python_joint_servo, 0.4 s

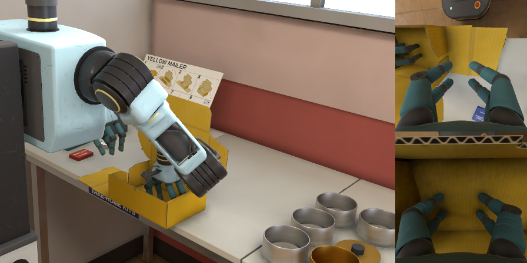R joints 35 22 -67 94 40 -90 -28, 391 -56 797, 0 0 -100, 1 100 0, 59, tips 19 -38 131, 19 37 131, -19 37 131, -19 -37 131. L joints 29 59 -48 116 71 -74 -47, 398 190 891, 4 -32 -95, 3 95 -32, 29, tips 19 22 131, 19 -23 131, -19 -23 131, -19 22 131. Torso joints 761. Base. Camera -592 -978 1520, 72 60 -35, 65 -76 6
right.servo_j([0.604, 0.384, -1.161, 1.645, 0.699, -1.568, -0.490])
right.gripper.move(0.059)
right.move_thumb(0.019, -0.038, 0.131)
right.move_index(0.019, 0.037, 0.131)
right.move_middle(-0.019, 0.037, 0.131)
right.move_ring(-0.019, -0.037, 0.131)
left.servo_j([0.505, 1.037, -0.845, 2.029, 1.240, -1.293, -0.813])
left.gripper.move(0.029)
left.move_thumb(0.019, 0.022, 0.131)
left.move_index(0.019, -0.023, 0.131)
left.move_middle(-0.019, -0.023, 0.131)
left.move_ring(-0.019, 0.022, 0.131)
torso.move(0.761)
base.move(0.000, 0.000, 0.000)

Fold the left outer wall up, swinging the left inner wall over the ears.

right.servo_j([0.597, 0.380, -1.168, 1.617, 0.694, -1.547, -0.500])
right.gripper.move(0.057)
right.move_thumb(0.018, -0.036, 0.132)
right.move_index(0.019, 0.038, 0.131)
right.move_ring(-0.019, -0.038, 0.132)
left.servo_j([0.509, 1.040, -0.847, 2.027, 1.267, -1.326, -0.811])
left.gripper.move(0.028)
left.move_middle(-0.019, -0.022, 0.131)
torso.move(0.760)
